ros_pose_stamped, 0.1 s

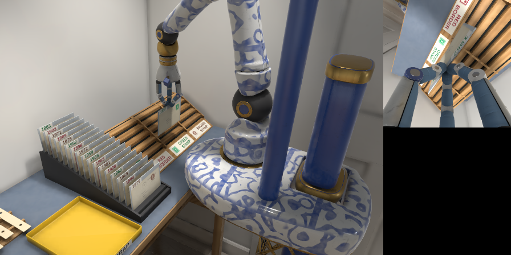R 396 -85 227, -1 -3 -100, 100 0 -1, 0, tips 0 -10 147, 5 4 146, -6 4 146. Base. Camera -192 815 704, 42 -77 -47, -87 -49 3
pose: {position: {x: 0.3961, y: -0.0850, z: 0.2274}, orientation: {x: 0.706, y: 0.708, z: -0.014, w: 0.009}}
gripper: {position: 0.0000}
thumb: {thumb_x: 0.0000, thumb_y: -0.0095, thumb_z: 0.1466}
index: {index_x: 0.0050, index_y: 0.0040, index_z: 0.1461}
middle: {middle_x: -0.0063, middle_y: 0.0039, middle_z: 0.1457}
base: {forward: 0.0000, left: 0.0000, turn_left: 0.000}

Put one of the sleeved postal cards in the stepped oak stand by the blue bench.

pose: {position: {x: 0.4274, y: -0.1301, z: 0.2092}, orientation: {x: 0.706, y: 0.708, z: -0.018, w: 0.014}}
thumb: {thumb_x: 0.0000, thumb_y: 0.0002, thumb_z: 0.1417}
index: {index_x: -0.0052, index_y: -0.0026, index_z: 0.1401}
middle: {middle_x: 0.0035, middle_y: -0.0017, middle_z: 0.1394}
base: {forward: 0.0001, left: 0.0002, turn_left: 0.000}
